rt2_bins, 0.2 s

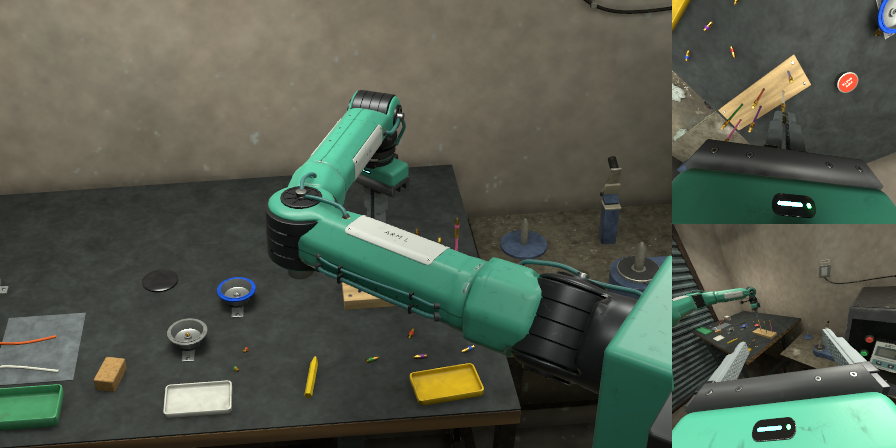R 468 -105 393, 29 96 -7, 96 -28 4, 110. L 452 753 161, 0 1 -100, 13 99 0, 6. Camera -932 -113 1280, 68 47 -57, 54 -84 -4

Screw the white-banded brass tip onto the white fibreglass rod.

0 128 128 128 128 128 128 0 127 128 127 128 127 131 254
